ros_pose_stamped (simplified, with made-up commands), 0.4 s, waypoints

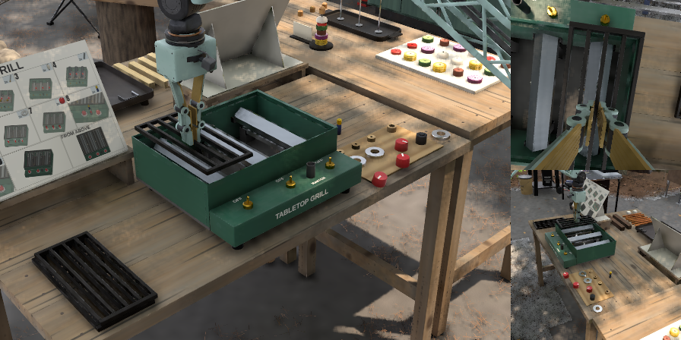R 920 333 196, -1 1 -100, 0 100 1, 7. Base. Camera -402 1243 1043, 66 -55 -51, -65 -76 -2
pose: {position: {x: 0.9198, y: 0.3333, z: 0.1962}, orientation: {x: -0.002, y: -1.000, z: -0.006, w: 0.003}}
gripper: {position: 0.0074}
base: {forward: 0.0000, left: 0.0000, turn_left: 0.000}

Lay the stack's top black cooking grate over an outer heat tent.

pose: {position: {x: 0.9194, y: 0.3332, z: 0.1956}, orientation: {x: -0.002, y: -1.000, z: -0.003, w: 0.002}}
gripper: {position: 0.0004}
base: {forward: 0.0000, left: 0.0001, turn_left: 0.000}
